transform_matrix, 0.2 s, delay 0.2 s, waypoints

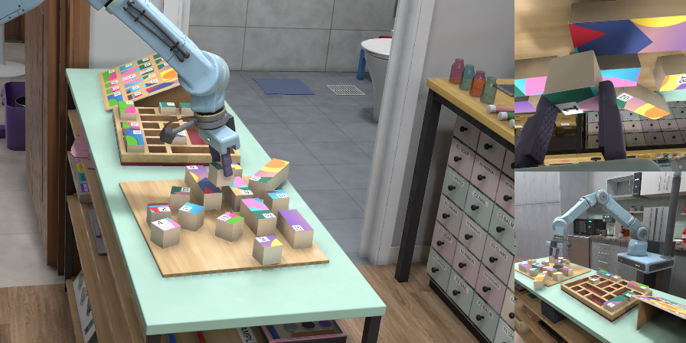R 705 -52 104, 22 11 -97, -46 89 0, 38. Base. Camera 678 -1659 763, 6 92 -39, 99 -3 10
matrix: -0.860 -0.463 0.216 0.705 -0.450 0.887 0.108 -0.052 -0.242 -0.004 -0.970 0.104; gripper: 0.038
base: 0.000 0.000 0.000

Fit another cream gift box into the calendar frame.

matrix: -0.662 -0.732 0.161 0.673 -0.710 0.682 0.176 0.057 -0.239 0.002 -0.971 0.104; gripper: 0.033
